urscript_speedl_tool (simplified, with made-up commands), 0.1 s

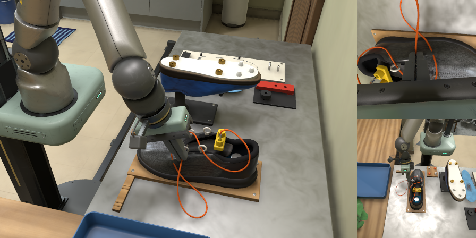R 11 545 535, 40 92 4, -90 38 22, 1. Camera 649, 1 64 77, 100 -1 0

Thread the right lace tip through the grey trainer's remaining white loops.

speedl(in_tool([-0.017, 0.008, 0.008, 0.00, 0.00, 0.00]), a=5)
rq_move(255)
